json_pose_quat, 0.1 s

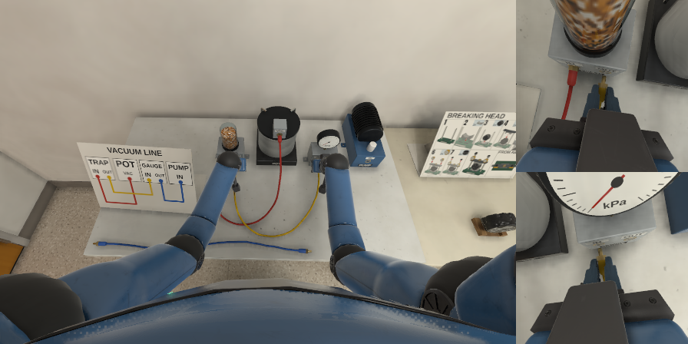R 608 -272 60, 49 -2 -87, -6 -100 -1, 14. L 626 71 59, 49 -3 -87, -6 -100 0, 14. Base. Camera 99 -2 897, 51 -2 -86, -3 -100 0
{"right": {"position": [0.608, -0.272, 0.060], "rotation": [0.003, 0.967, -0.029, 0.254], "gripper": 0.014}, "left": {"position": [0.626, 0.071, 0.059], "rotation": [0.007, 0.968, -0.028, 0.251], "gripper": 0.014}, "base": [0.000, 0.000, 0.000]}

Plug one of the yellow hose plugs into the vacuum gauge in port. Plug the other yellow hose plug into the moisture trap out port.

{"right": {"position": [0.612, -0.273, 0.060], "gripper": 0.000}, "left": {"position": [0.632, 0.071, 0.060], "rotation": [0.007, 0.967, -0.028, 0.252], "gripper": 0.000}}
